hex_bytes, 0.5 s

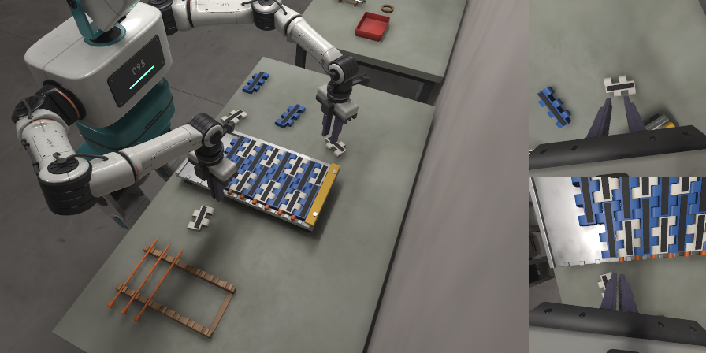R -133 884 591, 0 100 0, 78 0 -63, 6. L 205 912 835, -1 100 0, 58 0 -82, 29. Base. Camera 1827, 0 80 59, 100 0 0

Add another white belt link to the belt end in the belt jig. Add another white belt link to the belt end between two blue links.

72D73A7F28037F6C61E1F8057FA844800800800C6C800800800
